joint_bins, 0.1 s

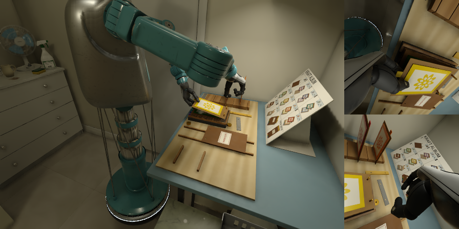R joints 64 56 -80 111 37 -64 66, 494 -252 182, 0 0 -100, 100 -1 0, 13, tips 17 27 107, 18 67 108, 6 44 74. L joints 81 11 -131 95 21 -19 -107, 397 -79 91, 35 -90 -25, 17 -20 96, 2, tips 15 -38 124, 21 -55 125, 4 -56 126. Torso joints 429. Base. Camera -18 -857 540, 27 81 -52, 95 -32 -1

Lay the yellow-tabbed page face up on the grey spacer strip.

128 128 128 128 128 128 128 36 128 128 128 128 128 128 128 128 128 128 128 128 128 128 128 128 12 128 129 128 128 128 128 128 128 128 128 128 128 128
